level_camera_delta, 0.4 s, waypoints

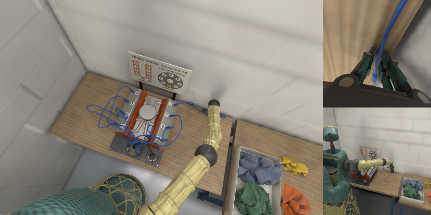R 522 1277 502, 28 96 3, 30 -12 95, 19. Base. Camera 1303, 6 91 40, 100 -6 0

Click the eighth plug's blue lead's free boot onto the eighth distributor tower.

R500504501500500500481 B500500500
